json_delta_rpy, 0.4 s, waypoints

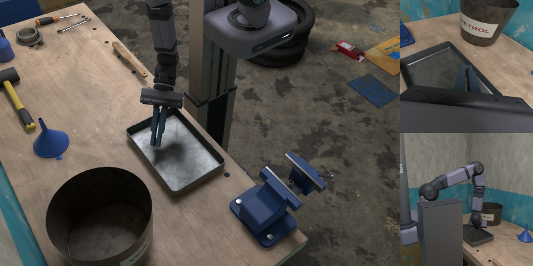R 156 -423 65, 57 -56 -60, -70 -71 0, 7. Camera 797 -747 956, -51 40 -76, 59 81 3

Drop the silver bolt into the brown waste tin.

{"arm": {"position": {"x": 58.9, "y": -86.1, "z": 110.2}, "rotation": {"roll": -1.8, "pitch": -1.3, "yaw": -5.8}, "grip": 0.00}}
